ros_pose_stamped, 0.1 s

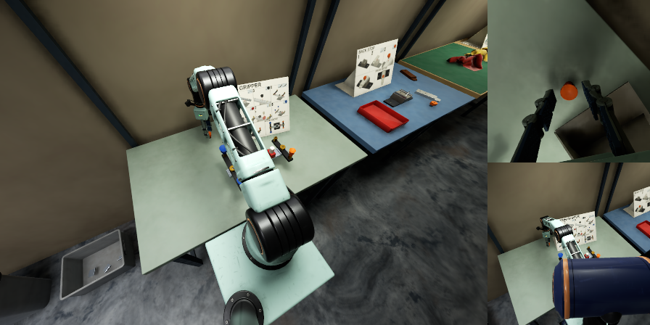R 690 -29 51, 0 0 -100, 84 -55 0, 50. Base. Head -27 55. Camera -16 102 719, 51 -26 -82, -46 -89 0
pose: {position: {x: 0.6897, y: -0.0291, z: 0.0509}, orientation: {x: -0.879, y: -0.477, z: 0.001, w: 0.000}}
gripper: {position: 0.0499}
base: {forward: 0.0000, left: 0.0000, turn_left: 0.000}
head: {pan: -0.474, tilt: 0.960}

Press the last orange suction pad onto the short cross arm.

pose: {position: {x: 0.6896, y: -0.0291, z: 0.0393}, orientation: {x: -0.879, y: -0.477, z: 0.001, w: 0.000}}
base: {forward: -0.0002, left: 0.0000, turn_left: 0.000}
head: {pan: -0.473, tilt: 0.960}
